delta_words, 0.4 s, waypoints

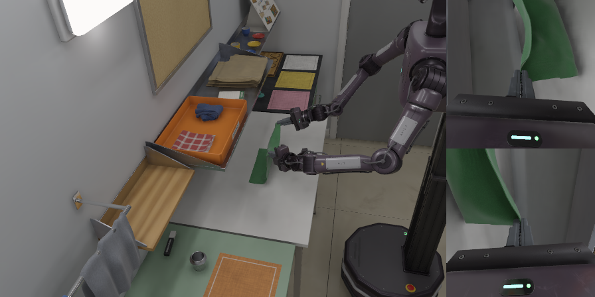R 197 1127 1707, -92 34 21, -33 -94 7, 2. L 129 1128 1453, -49 34 80, 18 94 -29, 2. Base. Camera 1324, -5 59 80, 100 8 0

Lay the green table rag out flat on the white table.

R right 106 down 114 near 30 tipnear 1 tipright 8 close 2 L right 106 down 114 near 31 tipnear 6 tipright 4 close 2 B500500500
